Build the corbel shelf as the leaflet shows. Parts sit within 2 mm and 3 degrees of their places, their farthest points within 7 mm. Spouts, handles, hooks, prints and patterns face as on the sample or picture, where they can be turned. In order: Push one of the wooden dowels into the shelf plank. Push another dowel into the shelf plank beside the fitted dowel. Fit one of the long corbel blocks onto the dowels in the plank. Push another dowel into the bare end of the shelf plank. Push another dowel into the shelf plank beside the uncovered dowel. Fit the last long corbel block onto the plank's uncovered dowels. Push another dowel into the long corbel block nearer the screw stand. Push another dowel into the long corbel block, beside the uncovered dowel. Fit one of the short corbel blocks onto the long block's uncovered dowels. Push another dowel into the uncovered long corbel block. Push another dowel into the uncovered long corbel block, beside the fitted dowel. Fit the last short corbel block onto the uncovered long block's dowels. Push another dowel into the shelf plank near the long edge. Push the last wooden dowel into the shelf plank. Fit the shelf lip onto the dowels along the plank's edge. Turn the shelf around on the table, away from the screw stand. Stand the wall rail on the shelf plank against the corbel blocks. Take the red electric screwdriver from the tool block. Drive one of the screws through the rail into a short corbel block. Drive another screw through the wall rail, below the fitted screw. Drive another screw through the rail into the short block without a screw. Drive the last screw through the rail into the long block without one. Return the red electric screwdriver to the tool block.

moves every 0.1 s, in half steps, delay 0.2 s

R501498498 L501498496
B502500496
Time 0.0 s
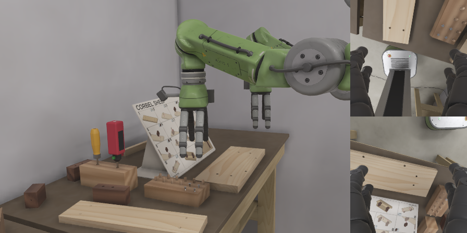C510 R567555511500600500481500402126t518426647i518574647m482574647r482426647e611520454 L509555442500600500519500598126t518574647i518426647m482426647r482574647e562508388

B507498486
B513496471
B519495458
B525494447
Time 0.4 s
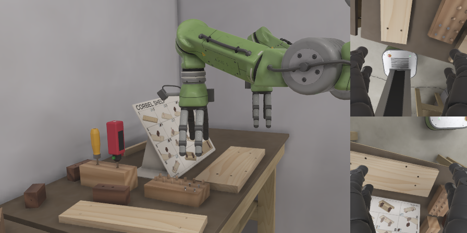C510 R569555513500600500479500402126t518426647i518574647m482574647r482426647e611520455 L509555446500600500521500598126t518574647i518426647m482426647r482574647e561508389

B529492437
B532490431
B533490427
L504498500 B534490427
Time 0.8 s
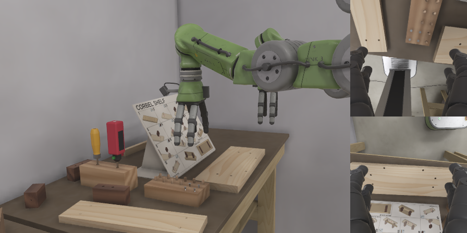C510 R579555527500600500462500407126t518426647i518574647m482574647r482426647e611520462 L509555471500600500538500593126t518574647i518426647m482426647r482574647e551508405

B532490429
R504498495 B530491435
B526493442
B521494453
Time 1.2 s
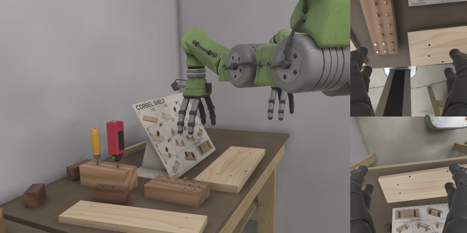C510 R596555543500600500443500418126t518426647i518574647m482574647r482426647e614520472 L516555503500600500557500582126t518574647i518426647m482426647r482574647e543508429

B516496465
B510498479
hold
hold
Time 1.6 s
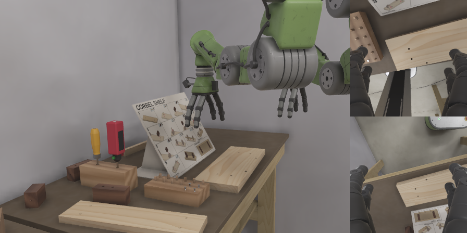C510 R608555550500600500433500426126t518426647i518574647m482574647r482426647e617520477 L523555521500600500567500574126t518574647i518426647m482426647r482574647e540508445

Rt500501500i500499500m500499500r500501500 L500502483500492500500t500499500i500501500m500501500r500499500 B500500500
Rt500507500i500494500m500494500r500506500 L499512474501482498500t500493500i500507500m500507500r500493500
Rt500512500i500488500m500488500r500512500 L496526460501470496500t500488500i500512500m500512500r500488500
Rt500511500i500489500m500489500r500511500 L494536442501456496500t500489500i500512500m500512500r500488500
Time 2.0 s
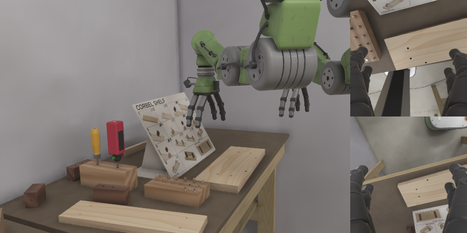C510 R609555549500600500432500426126t518427647i518573647m482573647r482427647e617520477 L524556519500600500564500577126t518573647i518427647m482427647r482573647e540508446

Rt500509499i500489499m500489499r500511499 L493544422500442494500t500491500i500511500m500511500r500489500
Rt500506500i500489500m500489500r500511500 L492548409498434493500t500494500i500511500m500511500r500489500
Rt500505500i500489500m500489500r500511500 L493550405498432493500t500495500i500511500m500511500r500489500
Rt500505500i500488500m500488500r500512500 L494554408497434492500t500495500i500511500m500511500r500489500
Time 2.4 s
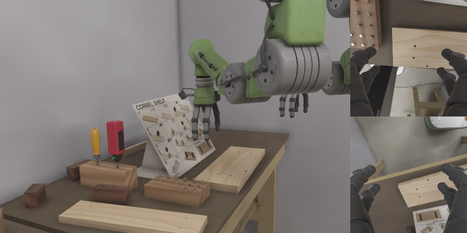C510 R609555550500600500432500426102t518440647i518559647m482559647r482441647e617520478 L522564506504600502533497594103t518560647i518441647m482441647r482559647e540518435

Rt500506500i500489500m500489500r500511500 L495560419497440492500t500493500i500511500m500511500r500489500
Rt500508500i500489500m500489500r500511500 L494564431497448492500t500492500i500511500m500511500r500489500
Rt500509500i500488500m500488500r500512500 L495562451498462495500t500492500i500511500m500511500r500489500
Rt500509500i500488500m500488500r500512500 L497556469497476497500t500491500i500512500m500512500r500488500
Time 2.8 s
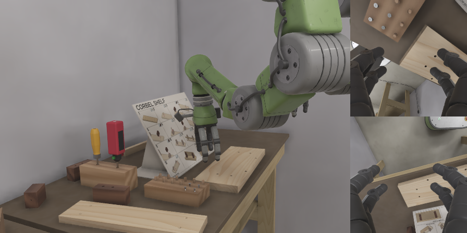C510 R609555549500600500432500426082t518447647i518545647m482545647r482455647e617520478 L521576488508600503486498599083t518553647i518454647m482454647r482546647e543529417

Rt500509500i500488500m500488500r500512500 L500542483t500491500i500512500m500512500r500488500
Rt500509500i500488500m500488500r500512500 L500526494500498500500t500491500i500512500m500512500r500488500
Rt500511500i500488500m500488500r500512500 L501512498t500490500i500513500m500513500r500488500
Rt500512500i500487500m500487500r500513500 L501502498500500500500t500488500i500513500m500513500r500487500
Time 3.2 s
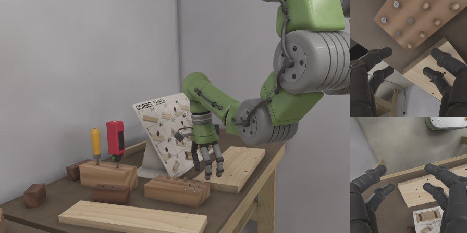C510 R609555549500600500432500426058t518458647i518532647m482532647r482468647e617520478 L521587482510599503471500596059t518542647i518467647m482467647r482533647e545536410

Rt500512500i500493500m500493500r500507500 Lt500488500i500511500m500511500r500489500
Rt500512500i500494500m500494500r500506500 Lt500487500i500506500m500506500r500494500
Rt500512500i500496500m500496500r500504500 L501500498t500487500i500504500m500504500r500496500
Rt500506498i500489496m500489496r500511496 Lt500493498i500511496m500511496r500488496
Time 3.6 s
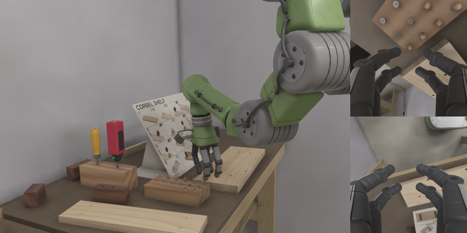C510 R609555549500600500432500426032t518472647i518520647m482520647r482480647e617520478 L521588482510599503471500596031t518528647i518481647m482481647r482519647e545536410

R501498496t500523490i500465482m500465482r500535482 Lt500478490i500532483m500532483r500467483
Rt500503500i500501500m500501500r500499500 Lt500498499i500501499m500501499r500498499
R501496496t500512496i500487494m500486494r500514494 Lt500501502i500491503m500491503r500510503
Rt500494504i500516507m500511505r500489505 Lr500511504
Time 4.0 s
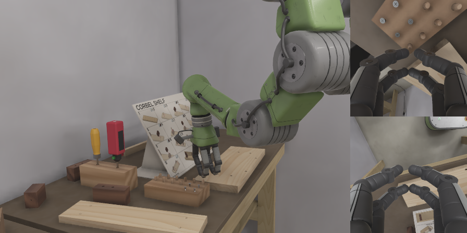C510 R609555549500600500432500426000t518489643i518501640m482505642r482495642e617520478 L521588482510599503471500596000t518511643i518499640m482494642r482505642e545536410

Ri500511504m500509503r500491503
Lm500497501
L501502498i500498501
L501506498
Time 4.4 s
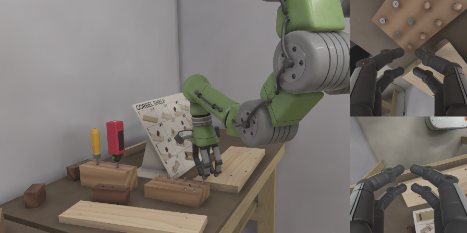C510 R609555549500600500432500426012t518485646i518513646m482513646r482487646e617520478 L521588482510599503471500596016t518517646i518485646m482485646r482516646e545536410

L501512498
L500518500
L503520499
L501514498
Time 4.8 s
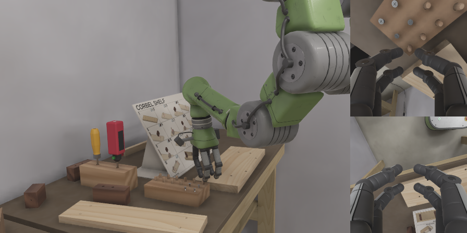C510 R609555549500600500432500426017t518483647i518516646m482516646r482484646e617520478 L521590482510599503471500596017t518517647i518483647m482484646r482516646e545537410

L501506498
L501502498
hold
hold
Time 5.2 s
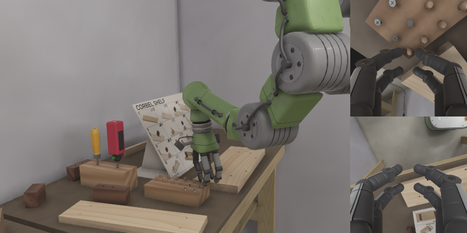C510 R609555549500600500432500426017t518483647i518516646m482516646r482484646e617520478 L521593483510599503471500596017t518517647i518483647m482484646r482516646e545538410

hold
hold
L501500496
hold
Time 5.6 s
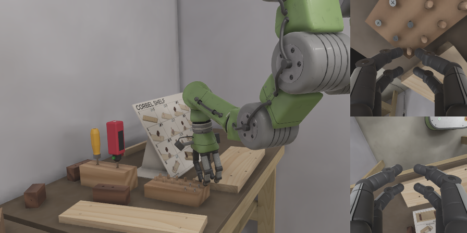C510 R609555549500600500432500426017t518483647i518516646m482516646r482484646e617520478 L521593483510599503471500596017t518517647i518483647m482484646r482516646e545538410

hold
hold
hold
hold
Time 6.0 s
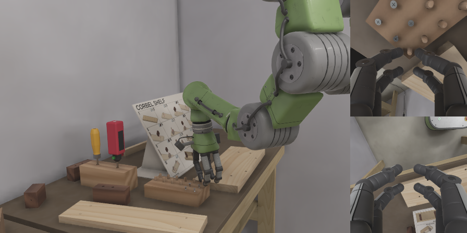C510 R609555549500600500432500426017t518483647i518516646m482516646r482484646e617520478 L521593482510599503471500596017t518517647i518484646m482484646r482516646e545538410

hold
hold
hold
hold
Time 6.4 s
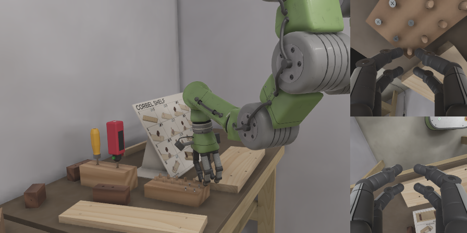C510 R609555549500600500432500426017t518483647i518516646m482516646r482484646e617520478 L521593482510599503471500596017t518517647i518484646m482484646r482516646e545538410

hold
hold
hold
hold
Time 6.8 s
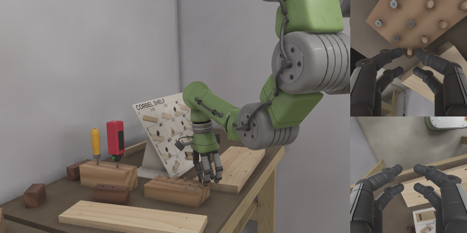C510 R609555549500600500432500426017t518483647i518516646m482516646r482484646e617520478 L521593482510599503471500596017t518517647i518484646m482484646r482516646e545538410

hold
hold
hold
hold
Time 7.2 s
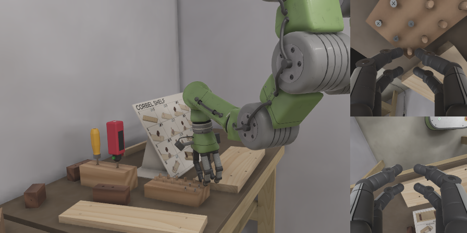C510 R609555549500600500432500426017t518483647i518516646m482516646r482484646e617520478 L521593482510599503471500596017t518517647i518484646m482484646r482516646e545538410

Lt500498500i500501500m500502500r500498500
Lt500495500i500504500m500504500r500496500
Li500505500
Lt500495500m500504500r500496500
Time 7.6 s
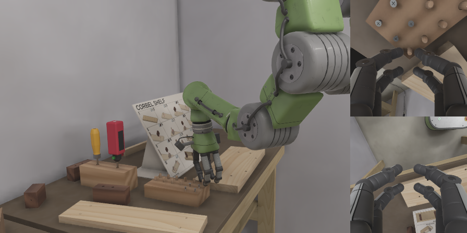C510 R609555549500600500432500426017t518483647i518516646m482516646r482484646e617520478 L521593482510599503471500596016t518516647i518484646m482484646r482516646e545538410

Lt500495500i500505500m500504500r500496500
Lt500495500i500505500m500504500r500496500
Lt500499500i500501500m500504500r500495500
Lt500500499i500500499m500505500r500495500
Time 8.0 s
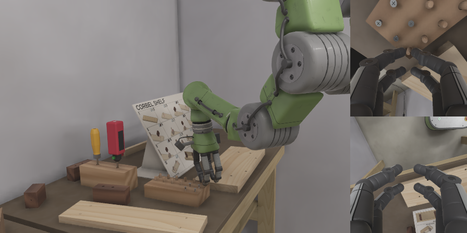C510 R609555549500600500432500426017t518483647i518516646m482516646r482484646e617520478 L521593482510599503471500596006t518510647i518489647m482489646r482511646e545538410

Li500500499r500495500
Lt500498499i500502499m500501499r500499499
Lt500494498i500508498m500505497r500495497
Lt500491497i500513496m500510495r500490495
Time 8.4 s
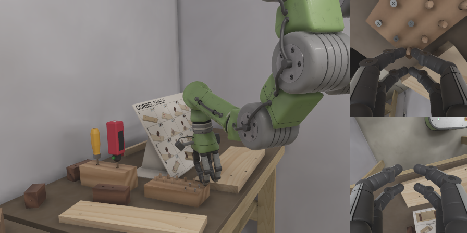C510 R609555549500600500432500426017t518483647i518516646m482516646r482484646e617520478 L521593482510599503471500596006t518511646i518488646m482493647r482507647e545538410

Lt500490496i500515494m500512494r500488494
hold
Li500513494m500511495
L499496497
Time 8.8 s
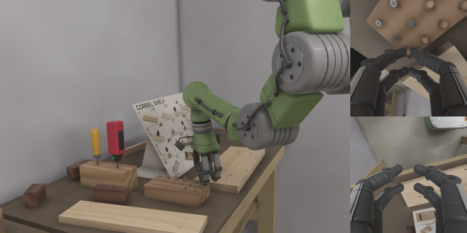C510 R609555549500600500432500426017t518483647i518516646m482516646r482484646e617520478 L521593482510599503471500596003t518509646i518490646m482494645r482505645e545538410

L501490498
L501478498
L503468499
L510462508
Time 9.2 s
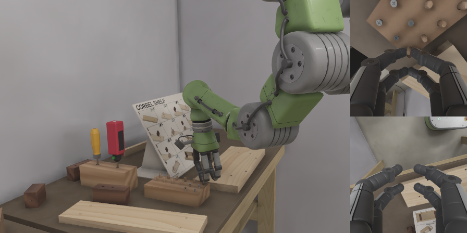C510 R609555549500600500432500426017t518483647i518516646m482516646r482484646e617520478 L521592482510599503471500596003t518509646i518490646m482494645r482505645e545537410

L521462519500498500500
L536468535
L548476548498498499500
L557486558498498499500
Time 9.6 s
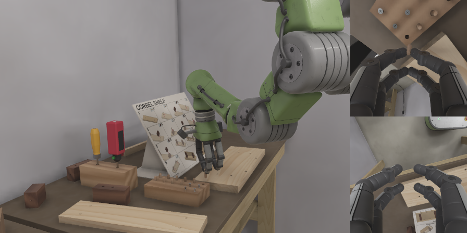C510 R609555549500600500432500426017t518483647i518516646m482516646r482484646e617520478 L524584485510599504470500595003t518509646i518490646m482494645r482505645e545535411

R501500498 L561494564500496500500
L562502562
L557506558503498499500
L547516546503498499500
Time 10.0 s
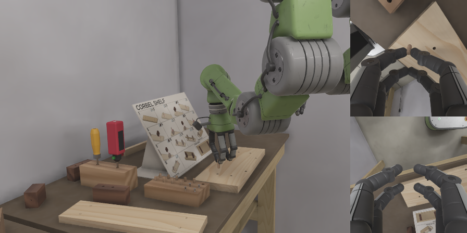C510 R609555549500600500432500426017t518483647i518516646m482516646r482484646e617520478 L535582497510600502468501595003t518509646i518490646m482494645r482505645e545533421

L535528532
L520534516
L507534505
L500526500
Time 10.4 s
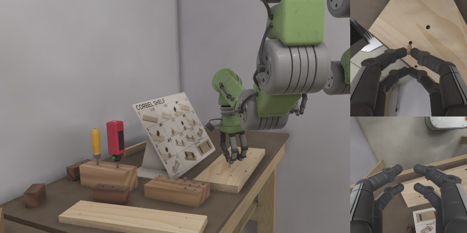C510 R609555549500600500432500426017t518483647i518516646m482516646r482484646e617520478 L545586508510600503467501594003t518509646i518490646m482494645r482505645e547533430

L499514497
hold
hold
L501500498
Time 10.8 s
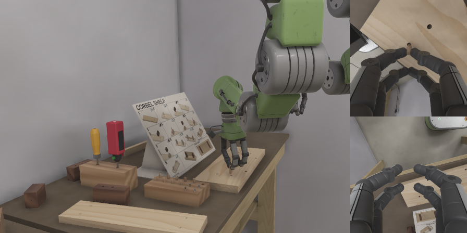C510 R609555549500600500432500426017t518483647i518516646m482516646r482484646e617520478 L546592509510599503467500594003t518509646i518490646m482494645r482505645e548534430

hold
hold
L501502498
L501506496
L501506496500498500500
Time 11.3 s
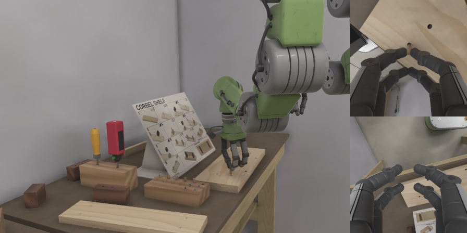C510 R609555549500600500432500426017t518483647i518516646m482516646r482484646e617520478 L546592509510599503467500594003t518509646i518490646m482494645r482505645e548534430

L501504496
L501504498
L501506498
hold
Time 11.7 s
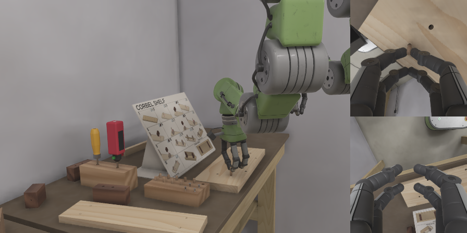C510 R609555549500600500432500426017t518483647i518516646m482516646r482484646e617520478 L546593509510599503466500594003t518509646i518490646m482494645r482505645e548535430

hold
hold
L499504497t500485493i500520491m500518491r500482491
L501508498t500482491i500524487m500522487r500478487
L501508498t500494498i500508497m500508497r500492497
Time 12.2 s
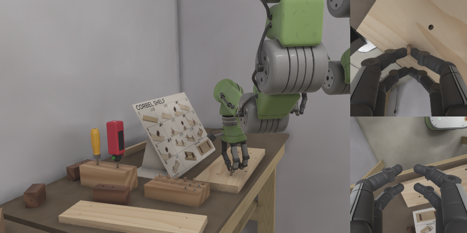C510 R609555549500600500432500426017t518483647i518516646m482516646r482484646e617520478 L547594509510599503466500594003t518509647i518491646m482494645r482505645e548535430

L499504497t500501500i500499500m500499500r500501500
L498494495t500502500i500498500m500498500r500502500
L498486495t500503500i500498500m500498500r500502500
L499480497t500502500i500498500m500498500r500502500
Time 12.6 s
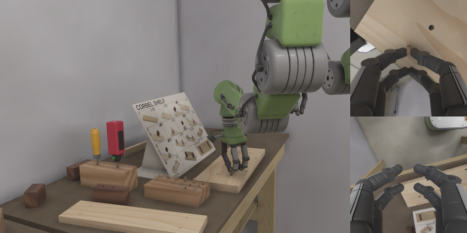C510 R609555549500600500432500426017t518483647i518516646m482516646r482484646e617520478 L547595509510599503466500594004t518510647i518490646m482494646r482506646e548535430

L499480497t500503500i500497500m500497500r500503500
Lm500496500r500505500
L501494498m500495501r500505501
Lr500505501
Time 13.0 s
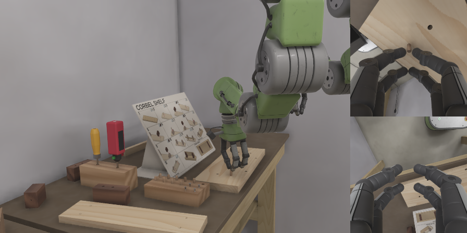C510 R609555549500600500432500426017t518483647i518516646m482516646r482484646e617520478 L546592509510599503466500594009t518513647i518488646m482491646r482508646e548534430

Lt500494500i500504501m500503501r500497501
hold
Lt500494500i500504500m500505500r500495500
Lt500494500i500506500m500506500r500494500
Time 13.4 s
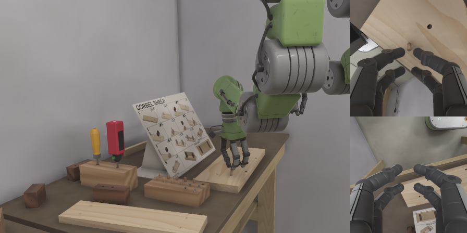C510 R609555549500600500432500426017t518483647i518516646m482516646r482484646e617520478 L546591509510599503466500594011t518514647i518487646m482487647r482513647e548534430

L499504497t500495500i500506500m500505500r500495500
L499514497
L501520498t500485492i500521489m500521489r500479489
L501524496t500483491i500524486m500525486r500475486
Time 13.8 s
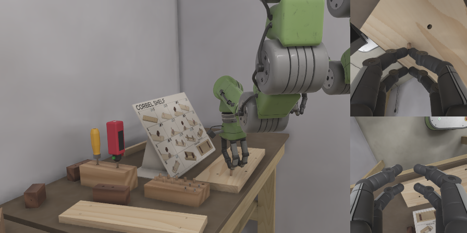C510 R609555549500600500432500426017t518483647i518516646m482516646r482484646e617520478 L546592509510599503466500594000t518506647i518492647m482493647r482507647e548534430

L500526494t500489495i500518491m500518491r500482491
L500528494t500494498i500512495m500512495r500488495
L500526494t500496499i500510496m500509496r500491496
hold
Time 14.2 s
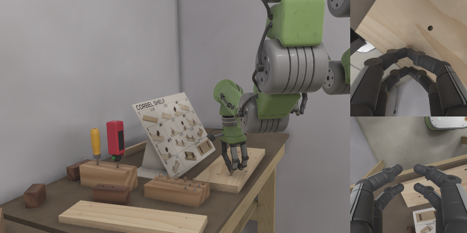C510 R609555549500600500432500426017t518483647i518516646m482516646r482484646e617520478 L546595509509599504466500594000t518502645i518493647m482495647r482505647e548535430

L501526492
hold
hold
R485504499500502500500 L501502492t500499500i500506498m500505498r500495498
R469512497500506500500 L502480490t500501500i500501500m500501500r500499500
